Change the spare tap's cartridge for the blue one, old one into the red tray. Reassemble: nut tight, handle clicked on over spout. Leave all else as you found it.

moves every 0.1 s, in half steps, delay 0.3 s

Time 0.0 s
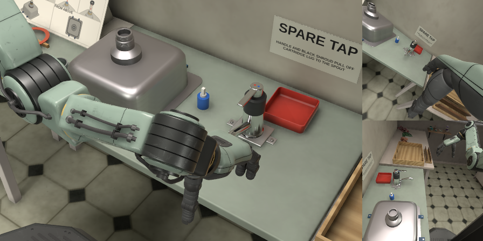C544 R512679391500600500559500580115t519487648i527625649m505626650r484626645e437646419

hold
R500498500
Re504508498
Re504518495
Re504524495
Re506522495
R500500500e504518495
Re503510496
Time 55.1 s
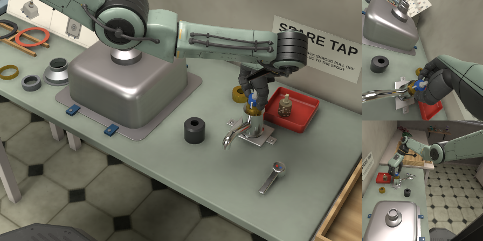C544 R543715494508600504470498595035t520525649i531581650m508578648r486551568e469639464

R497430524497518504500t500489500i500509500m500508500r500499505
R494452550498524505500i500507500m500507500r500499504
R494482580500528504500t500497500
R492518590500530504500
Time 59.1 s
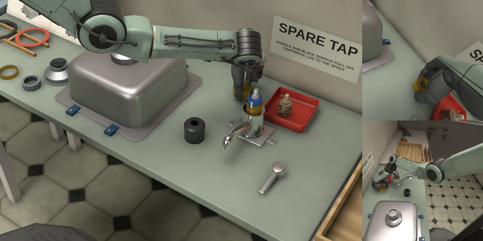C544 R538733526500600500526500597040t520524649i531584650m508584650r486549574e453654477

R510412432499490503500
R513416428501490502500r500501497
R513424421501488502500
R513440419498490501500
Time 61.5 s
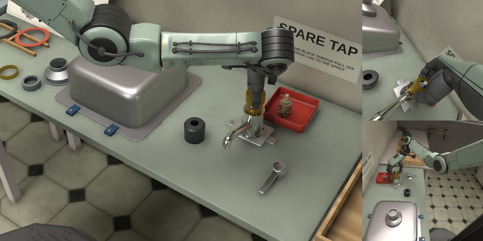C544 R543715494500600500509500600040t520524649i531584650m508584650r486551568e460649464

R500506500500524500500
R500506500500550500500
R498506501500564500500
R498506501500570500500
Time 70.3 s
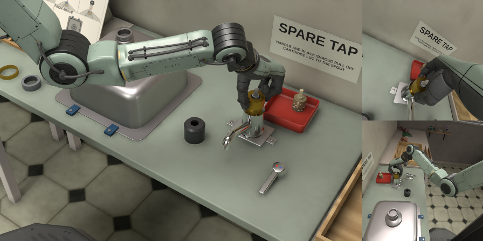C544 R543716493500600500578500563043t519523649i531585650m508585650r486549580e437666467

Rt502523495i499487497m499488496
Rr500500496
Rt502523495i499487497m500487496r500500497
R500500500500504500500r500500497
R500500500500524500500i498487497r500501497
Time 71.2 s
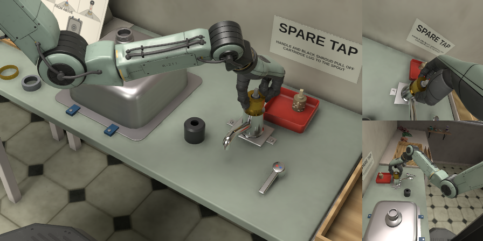C544 R543716494499600500588500548039t516525649i532583650m509584650r486550572e434668468

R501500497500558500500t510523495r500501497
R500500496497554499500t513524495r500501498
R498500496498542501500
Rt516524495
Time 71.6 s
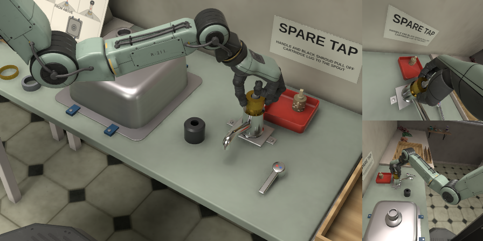C544 R543716494500600501600500506039t511525648i532582650m509585650r486551568e429670472

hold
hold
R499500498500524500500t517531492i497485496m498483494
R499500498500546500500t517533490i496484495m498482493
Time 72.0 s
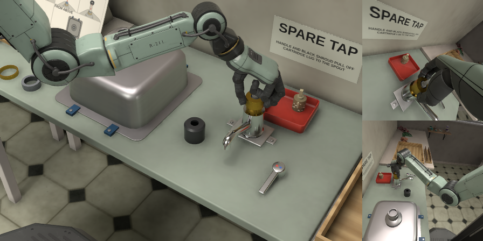C544 R543716493500600500599500489038t512526648i532582650m509584650r486551567e429670473

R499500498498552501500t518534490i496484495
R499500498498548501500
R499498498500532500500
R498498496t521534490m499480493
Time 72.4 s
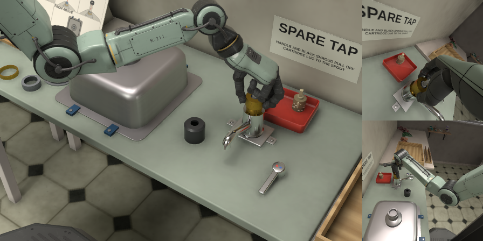C544 R543716494500600500594500466038t512526648i532581650m508584650r486551567e430669476

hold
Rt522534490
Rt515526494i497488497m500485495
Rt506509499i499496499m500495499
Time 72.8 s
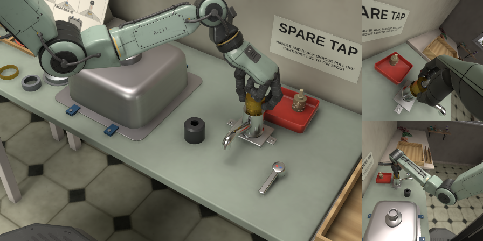C544 R543716494501600500589499455038t512526648i533581650m507585650r486551567e432668478

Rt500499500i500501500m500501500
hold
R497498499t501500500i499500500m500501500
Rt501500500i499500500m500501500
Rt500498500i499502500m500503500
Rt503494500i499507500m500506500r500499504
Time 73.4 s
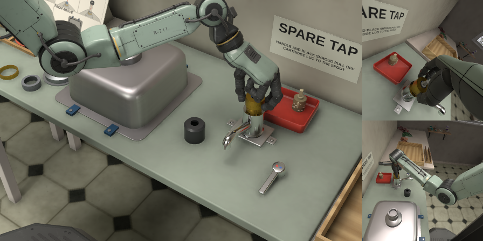C544 R543716493500600500588500453042t511524648i533584650m507586650r486551567e432668478

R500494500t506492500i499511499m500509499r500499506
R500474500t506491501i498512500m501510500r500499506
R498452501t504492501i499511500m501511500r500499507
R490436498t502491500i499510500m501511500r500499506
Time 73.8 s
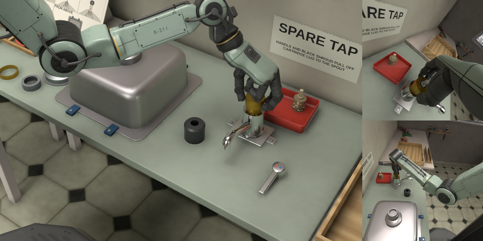C544 R543716493500600500588500453050t513520648i532589650m507590650r486551569e432668478

R476432497t502491500i500509500m500509500r500498505
R446462492t501494500r500499503
R419500487499498503500t501497500m500502500
R410528486
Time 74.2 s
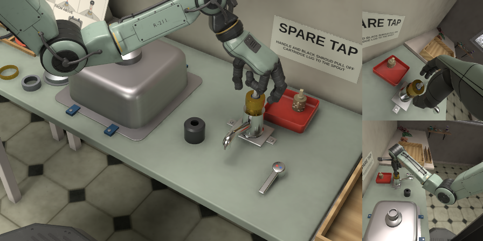C544 R542707493501600500588499453071t518511649i531601650m508602650r486549577e432668478

R414542486500498500500
R417554487
R422558488499498503500
R427562488499498503500
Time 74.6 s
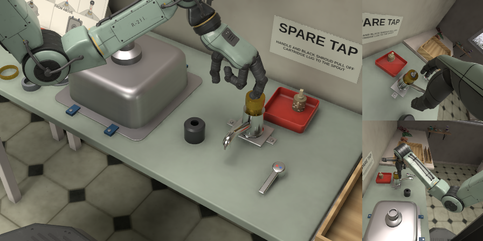C544 R527704491500600500589500454083t519505649i531607650m508607650r486548580e420673475

R434564489
R453556492500498500500
R473542496
R488522499
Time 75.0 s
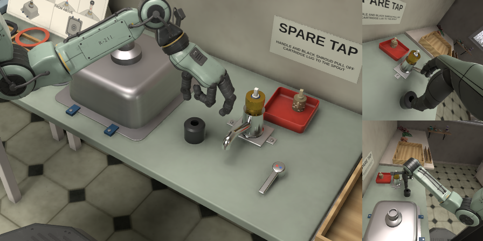C544 R510716488500600500589500455083t519505649i531607650m508607650r486548580e401678469

hold
hold
hold
hold
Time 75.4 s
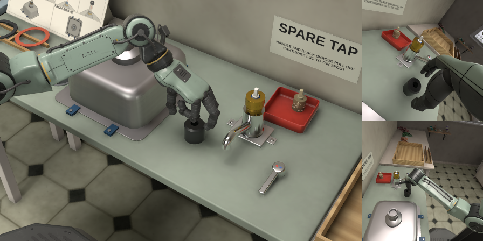C544 R502726487500600500590500456083t519505649i531607650m508607650r486548580e393679466

R510524506t500504500i500496500m500497500
R519546511t500505500i500495500m500495500
R514554509t500505500i500495500
R505548504t500505500i500495500m500495500
R500528500t500504500i500495500m500495500
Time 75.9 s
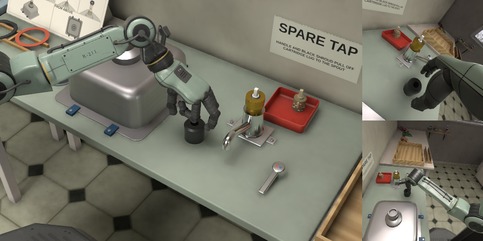C544 R503728488500600500590500456081t519506649i531606650m508607650r486548580e394679467

R499508498t500504500i500495500m500495500
Rt500504500i500495500m500495500
Rt500504500i500495500m500495500
Rt500504500i500495500m500494500
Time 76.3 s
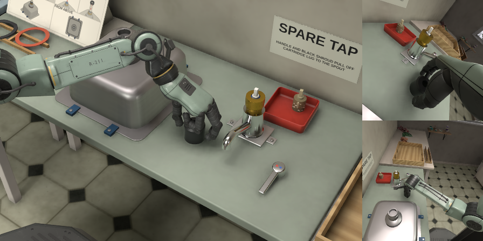C544 R505737489500600500590500456068t520512649i531599650m508600650r486548580e396679467

Rt500504500i500495500m500494500
Rt500504500i500495500m500494500
Rt500504500i500495500m500494500
Rt500499500i500495500m500499500
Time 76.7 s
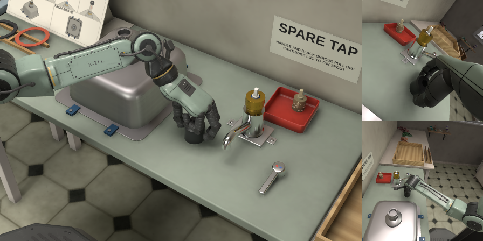C544 R505738489500600500590500456058t520517649i531593650m508594650r486548580e395679467

Rt500501500i499500500m500499499
Rt500507499i499498499m500497498r500500499
Rt501514498i499496499m500494498r500500496
R500498500t501517498i500493499m500492498
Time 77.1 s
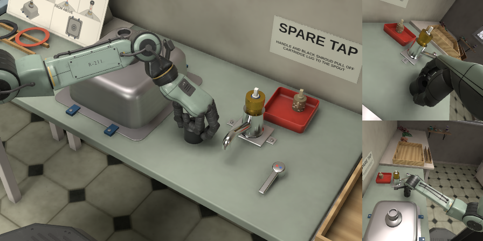C544 R505737489500600500590500456051t520518649i531588650m508589650r486548580e395679467

R501492502r500500496
R505474502i499492499m500491498r500500497
R510454502r500500497
R526436502r500501497
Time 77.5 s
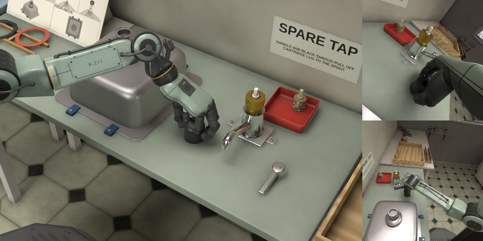C544 R505737489500600500590500456049t520520648i531588650m508589649r486548577e395679467

R543424505r500501497
R553420507501498502500
R557422507r500501497
R560424507
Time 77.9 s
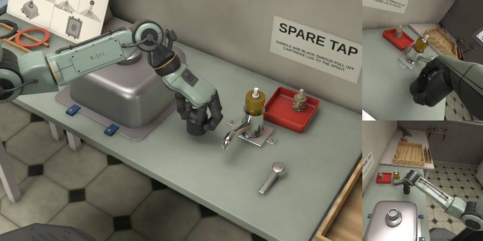C544 R508728489501600500590499456048t520520649i531587650m508588650r486549573e398678468

R563426508500498500500
R565430509r500501498
R570434509
R576446508
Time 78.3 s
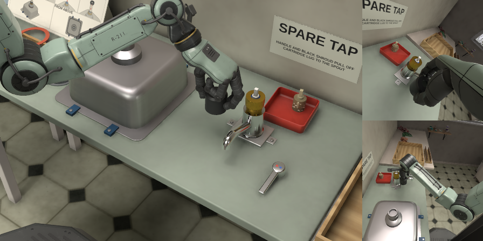C544 R522709491500600500590500457048t520520649i531587650m508588650r486550569e416674474

R574464509499498498500
R551496508
R521524502
R504524500
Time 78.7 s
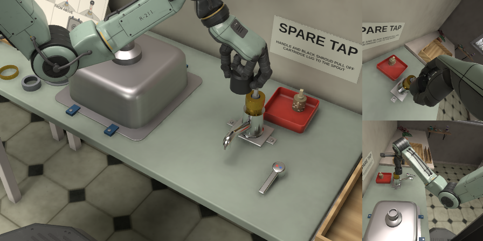C544 R538696493499600500590501457048t520520649i531587650m508588650r486551567e433667478

hold
hold
hold
hold
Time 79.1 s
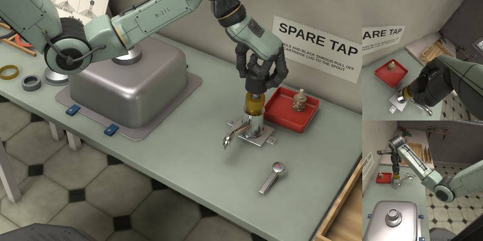C544 R543699493500600500591500458048t520520649i531587650m508588650r486551567e435666478

R500512500
R500526500
R500534500
R500536500
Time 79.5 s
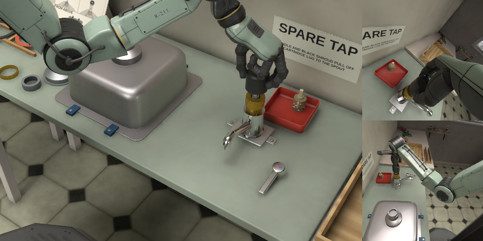C544 R543699493500600500591500458048t520520649i531587650m508588650r486551567e434667478

R500536500t500516498i500493499m500492499r500501500
R500536500
R500538500
R500540500
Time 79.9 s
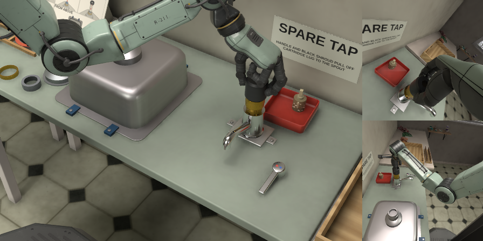C544 R543706493500600500591500458048t520520649i531587650m508588650r486551567e433667478

R500534500
R500524500
R497512499
hold
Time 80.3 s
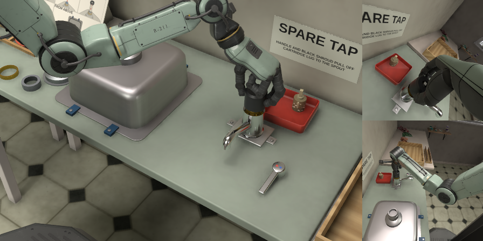C544 R543714493500600500591500458048t519520649i532587650m508588651r486552567e432668478

R500506500
hold
hold
R500504500t501512498i499495499m500494498
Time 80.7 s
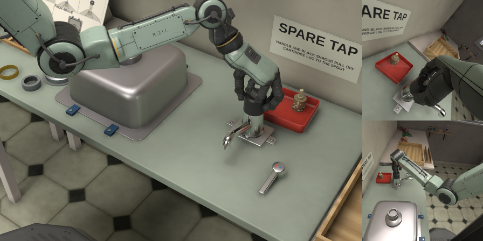C544 R543717493501600500591499458049t519520649i531587650m508588650r486552567e431668477

Rt500504500i500498500m500498500
Rt500499500i500501500m500501500
R500502500
Rt500499500i500501500m500501500
Ri500501500m500501500
Rt500497500i500503500m500503500
R500496500t500494500i500508500m500508500r500498503
R500470500t501492500i499510500m500510500r500497507
R501444497t501496500r500497508
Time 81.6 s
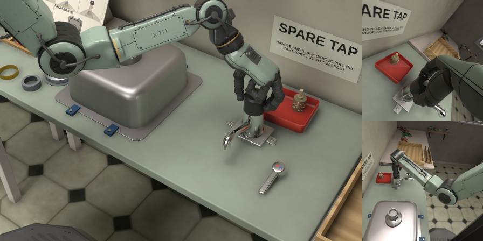C544 R543717493500600500591500458053t519517649i532589650m508590651r486552567e431668477

R507440474502500499500t501500500m500503499r500498508
R513454446504500495500
R521488422507498492500t500501500r500500504
R525522404506498490500
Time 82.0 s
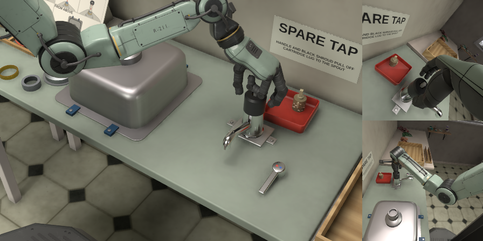C544 R543711493501600500591499458069t519511649i531598650m508599651r486549574e432668478

R526542401505498488500
R525554408507500487500
R521570417507500487500
R518576430507498487500
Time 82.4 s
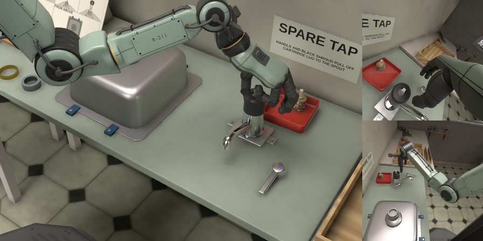C544 R548707477506600504591496459068t520512649i531599650m508600650r486548579e431669471

R510572454506498490500
R504558478503500492500
R501532493
R498510501
